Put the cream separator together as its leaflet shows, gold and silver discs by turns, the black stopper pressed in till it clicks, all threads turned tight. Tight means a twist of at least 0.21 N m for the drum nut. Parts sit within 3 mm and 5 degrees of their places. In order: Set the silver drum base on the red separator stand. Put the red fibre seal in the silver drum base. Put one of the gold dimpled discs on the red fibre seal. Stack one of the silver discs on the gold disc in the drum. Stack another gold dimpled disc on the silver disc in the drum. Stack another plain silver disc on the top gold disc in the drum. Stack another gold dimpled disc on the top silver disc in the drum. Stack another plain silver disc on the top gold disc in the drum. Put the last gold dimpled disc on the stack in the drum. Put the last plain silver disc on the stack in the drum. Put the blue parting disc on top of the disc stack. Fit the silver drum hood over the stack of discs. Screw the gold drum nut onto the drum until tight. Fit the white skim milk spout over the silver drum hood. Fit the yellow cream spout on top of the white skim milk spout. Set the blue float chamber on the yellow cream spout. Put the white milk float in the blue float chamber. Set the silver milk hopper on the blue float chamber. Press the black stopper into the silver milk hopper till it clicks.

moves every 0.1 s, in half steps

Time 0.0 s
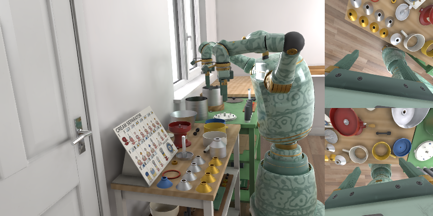C514 R564585713500600499511501599110e593535779 L566581599501600500510500599110e632521568

L502498500
R502492500 L502492500e505484509
R504476500e510476497 L504478500e512458519
R506458501500500502500e517458496 L506460501500500502500e515438526
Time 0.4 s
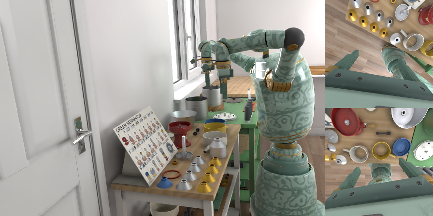C514 R564581713500600499511501599110e593533779 L566577599501600500510500599110e633517570

R506448501e519450494 L506448501e514432524
R502448500e517450492 L502446500e508436521
R500456500e515454491 L498456500e503444514
R498460500e513456493 L498460500e501450510
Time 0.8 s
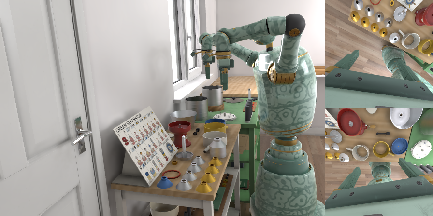C514 R564571713499600499511501599110e597522777 L567567599500600500510500599110e635503575

R498464500e511460493 L498464500e499452508
R500476500e507466495 L498474500500500500500e494460503
R498492500500500500500 L498490500
hold
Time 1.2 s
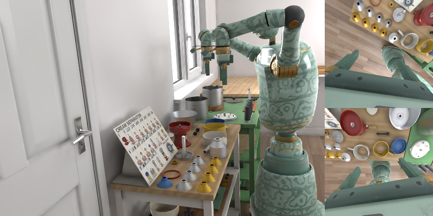C514 R564567713500600500511501599110e599516776 L567563599500600500510500599110e634495576

hold
R502496500500500500500 L500496500500500500500
R504496500
B500501500
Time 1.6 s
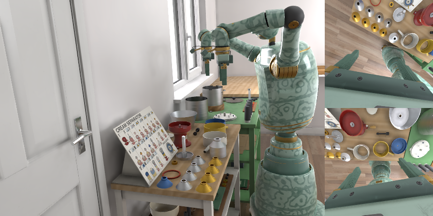C514 R564567713500600500511501599110e599516776 L566563599501600500510500599110e634496576

L502500500 B501504501
L502500500 B502510503
B504518505
R500498496 B505525507
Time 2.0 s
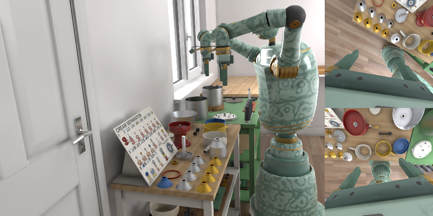C514 R562567708500600499510501599110e597516771 L566563595501600500509500600110e633496571

B507531509
B508536510
B509542511
B510548513
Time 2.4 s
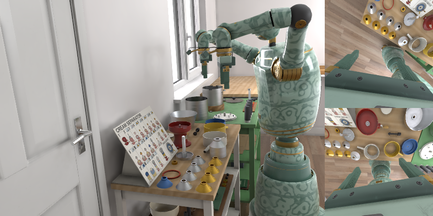C514 R556567687500600499507501600110e589516754 L563563574501600500506500600110e632496555

B511553515
B512556516
B513560517
B513563517
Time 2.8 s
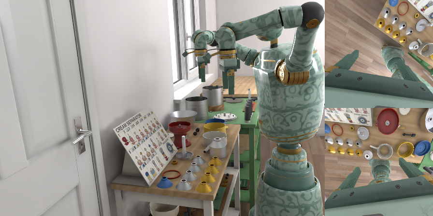C514 R548567657500600499502501600110e579516727 L561563544501600500501500600110e631496530

B513565518
B514566518
B514567518
B514567519
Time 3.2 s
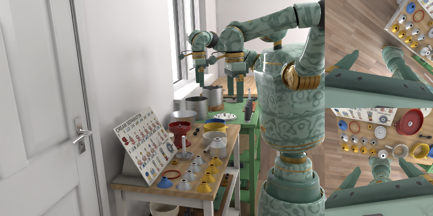C514 R541567623500600499497501600110e568516694 L560563510501600500496500600110e630496501

B514566519
B513564518
B513562517
B512559516
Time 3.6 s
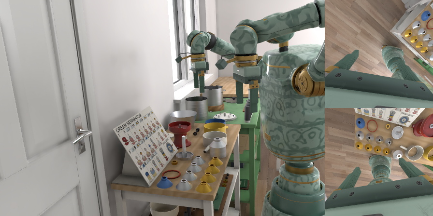C514 R537567589500600500491500600110e559516662 L562563478500600501490500600110e632496472

B511555515
B511550514
B510545513
B509540511
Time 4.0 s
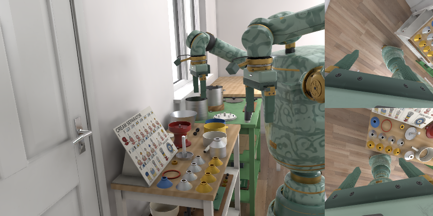C514 R534567563500600500487500599110e554516635 L563563453501600501486499599110e634496449

B507535509
B506529508
B505522506
B503515504
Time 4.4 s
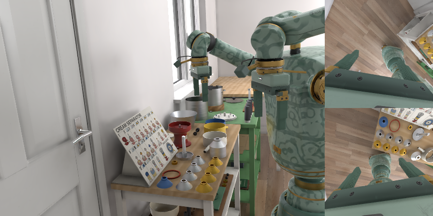C514 R533567550500600500485500599110e551516620 L565563440500600501484499599110e636496436

B502508502
hold
hold
hold
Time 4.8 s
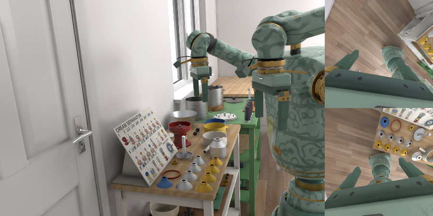C514 R533567548500600499485501599110e550516618 L565563439500600500484500599110e636496433

hold
hold
R499506512500506500460
R497516526500512500460
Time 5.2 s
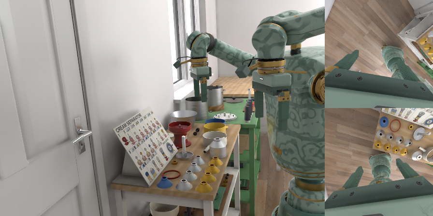C514 R533568549500600500488500599080e550516619 L565563439500600501484500599110e636496434

R493530546500522500460
R490542561500532500470
R489548569500536500500
R489550571500536500500
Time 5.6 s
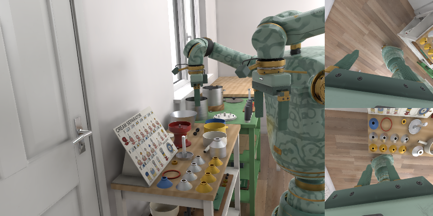C514 R531577562500600499511501599040e551522630 L565563439500600501484499599110e636496434

R489550571500536500500
R487550571500536500500
R487548571502536500500
R489548571502538500500
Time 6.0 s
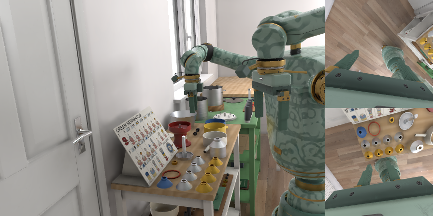C514 R528588578500600500537500593040e554529643 L565563439500600501484499599110e636496434

R489548571500538500500
R489550571500536500500
R488550573502536500500
R487550571502536500500
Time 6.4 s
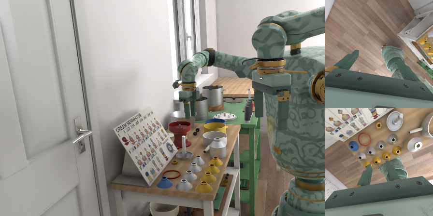C514 R525598591500600500559500581040e559536655 L565563439500600501484499599110e636496434

R487550571500536500500
R489550571500536500500
R489548571500538500500
R487548569502538502500
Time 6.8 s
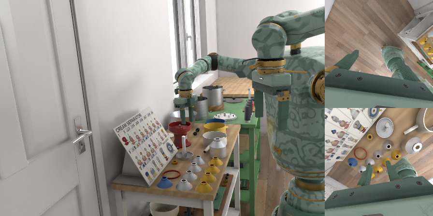C514 R522610608500600500581500559040e566544663 L565563439500600501484500599110e636496434

R487550571502536502500
R487550571500536500500
R487550571500536500500
R489548571500536500500
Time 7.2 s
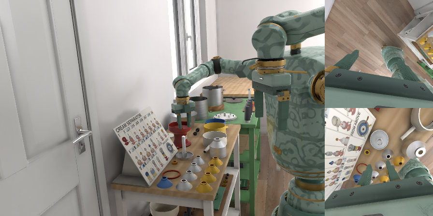C514 R519621624500600500594500535040e572549669 L565563439500600501484500599110e636496434

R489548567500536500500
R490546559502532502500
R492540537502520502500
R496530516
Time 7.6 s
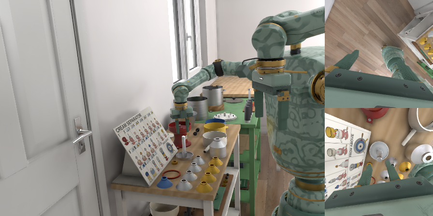C514 R518631634500600500599500517040e576553671 L565563439500600500484500599110e636496434

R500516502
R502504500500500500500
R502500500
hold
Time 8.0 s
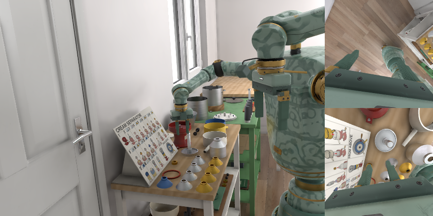C514 R518632634500600500599500517040e575554671 L565563439500600500484500599110e636496434

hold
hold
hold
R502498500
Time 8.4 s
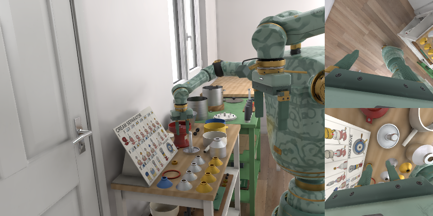C514 R518632634500600500599500517040e575554671 L565563439500600500484500599110e636496434

R507496511
R515494526
R531488549
R543484567500502500500
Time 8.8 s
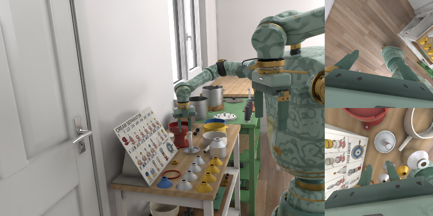C514 R522630642500600500599500517040e581554674 L565563439501600501484500599110e636496434

R541486567
R535492554
R519506532
R509518513
